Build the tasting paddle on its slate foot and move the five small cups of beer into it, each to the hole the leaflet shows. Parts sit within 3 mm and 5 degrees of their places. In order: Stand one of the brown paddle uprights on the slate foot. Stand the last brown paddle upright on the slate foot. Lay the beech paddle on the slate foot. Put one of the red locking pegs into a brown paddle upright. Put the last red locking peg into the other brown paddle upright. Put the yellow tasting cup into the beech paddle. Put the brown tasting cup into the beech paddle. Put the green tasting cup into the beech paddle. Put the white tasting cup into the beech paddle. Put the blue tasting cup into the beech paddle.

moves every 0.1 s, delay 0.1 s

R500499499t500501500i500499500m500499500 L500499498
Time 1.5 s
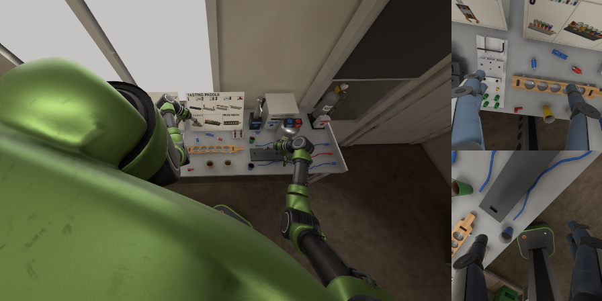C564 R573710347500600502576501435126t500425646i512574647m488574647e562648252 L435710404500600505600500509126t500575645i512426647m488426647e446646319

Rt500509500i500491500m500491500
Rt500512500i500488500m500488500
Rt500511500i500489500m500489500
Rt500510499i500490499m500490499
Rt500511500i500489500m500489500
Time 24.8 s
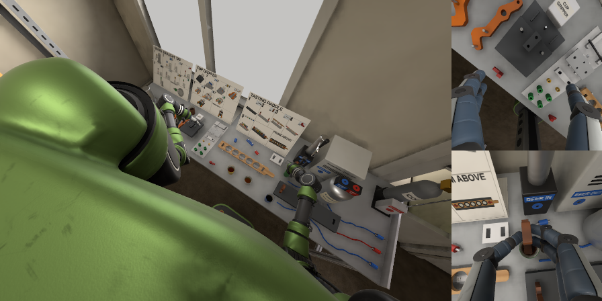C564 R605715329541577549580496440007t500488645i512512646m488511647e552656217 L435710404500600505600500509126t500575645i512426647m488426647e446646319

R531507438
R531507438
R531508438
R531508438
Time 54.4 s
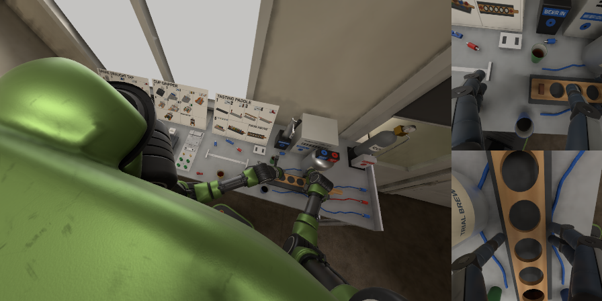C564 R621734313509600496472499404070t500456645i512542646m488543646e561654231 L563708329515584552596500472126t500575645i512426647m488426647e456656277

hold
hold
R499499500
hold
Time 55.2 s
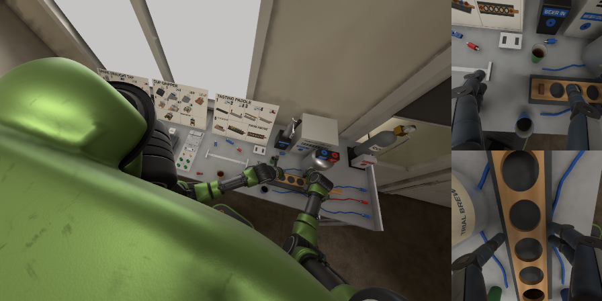C564 R620733313509600497472499404070t500456645i512542646m488543646e561655230 L562708329515584552596500473126t500573646i512429647m488429647e455656277

R491458498501495499500t500505500i500496500m500496500 L456501523501488500500t500489500i500511500m500511500
R484457497502490498500t500512500i500488500m500488500 L447501528501486500500t500489500i500511500m500511500
R477464495504485497500t500512500i500488500m500488500 L442501531502484501500t500489500i500511500m500511500
R470475494505481497500t500512500i500488500m500488500 L440501533502484501500t500489500i500511500m500511500
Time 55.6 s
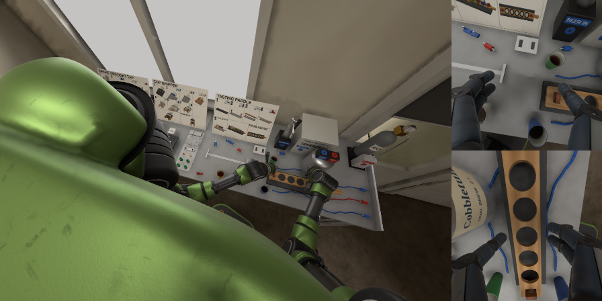C564 R617721313511599499479501402057t500463645i512536647m488537646e557656225 L548708337508584554599500486097t500558646i512444647m488444647e447655273

R467484493505479497500t500512500i500488500m500488500 L439501533502483501500t500489500i500511500m500511500
R465492493505478496500t500511500i500488500m500488500 L439501533502483500500t500489500i500511500m500511500
R465497492506477496500t500502500i500498500m500498500 L439501533503483501500t500489500i500511500m500511500
R465499492506477496500t500510497i500492498m500493498 L438502533503482501500t500489500i500512500m500512500
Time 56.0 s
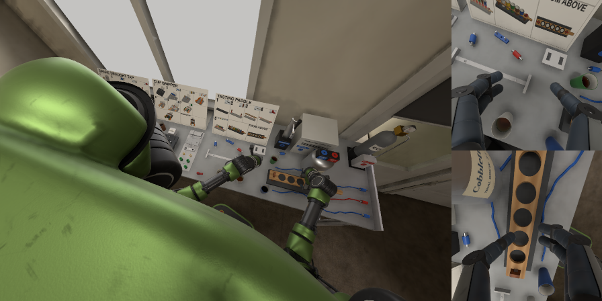C564 R607716311515599507503507400030t500476645i512523647m488523646e551656216 L528709348497583556600500505071t500545646i512457647m488457647e442654265

R465500492506477496500t500501500i500499500m500499500 L437502532503481501500t500489500i500512500m500512500
R464500493506477496500t500510497i500492498m500492498 L436503530502479501500t500488500i500512500m500512500
R464501493506477497500t500499502i500499501m500499501 L436504527502478501500t500488500i500512500m500512500
R465501493506477497500t500503500i500497500m500498500 L436505524502477502500t500487500i500513500m500513500
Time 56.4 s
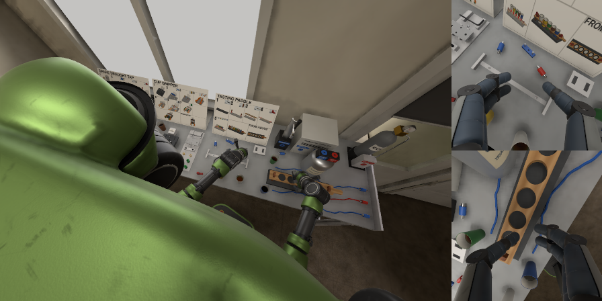C564 R596716309516597518529513405020t500482644i512519646m488519645e546656208 L508710359484582556596501526044t500531646i512470647m488470647e443653259

R465501492506477497500t500509497i500492498m500493498 L437505522502476502500t500493498i500506499m500506499
R465500492506477496500t500501500i500499500m500499500 L439505519502476502500t500497500i500503500m500503500
R465501492506477496500t500496502i500502501m500501501 L441506516502475502500t500494499i500505499m500505499
R465501492506476496500t500493503 L444506512502475502500t500487496i500510497m500510497
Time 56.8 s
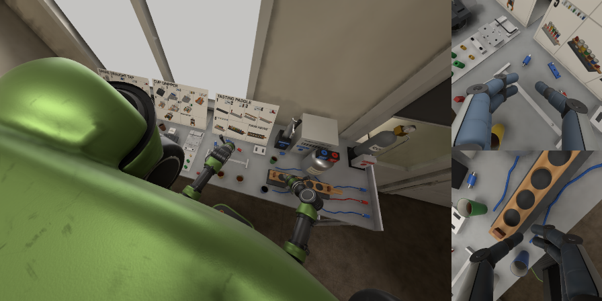C564 R584716307514595528553516417012t500486643i512515645m488516645e543655202 L487711366469580551586501551027t500522645i512478647m488478647e447652255

R466501493506476496500 L446506510502475503500t500498499i500502499m500502499
R465501493506477497500 L447506508502475503500t500503501i500499501m500499501
R466501493506477497500i500501500 L445507506502475503500
R465501492506477497500 L441507502502476502500i500498501m500498501
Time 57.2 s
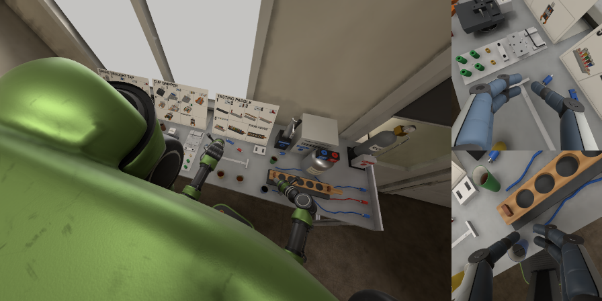C564 R573716305510592537574518435021t500480646i512518647m488518646e541654197 L469714369454579541569502573019t500518645i512482646m488482646e451653255

R466500492506477496500 L436507499502477502500
R465500492506477496500 L433506496502478502500
R466501493506477496500 L431505493501480502500
R466501493506477496500 L431504490501483502500
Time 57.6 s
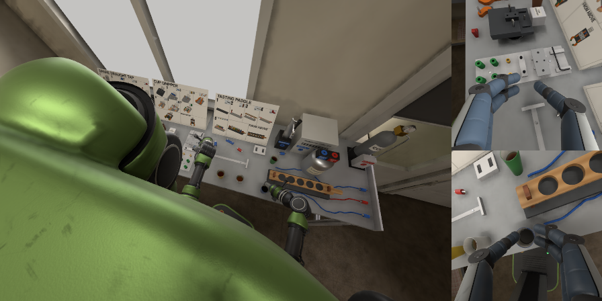C564 R561717303503589545589518458022t500480646i512519647m488518646e541653193 L448716369444577529548501588022t500520645i512481646m488481646e456653254

R466501493505476496500 L430503487501486502500
R466501493505476497500 L431502484501489502500
R466501493505477497500 L431501482500491502500
R466501493506477497500 L431501480500493502500
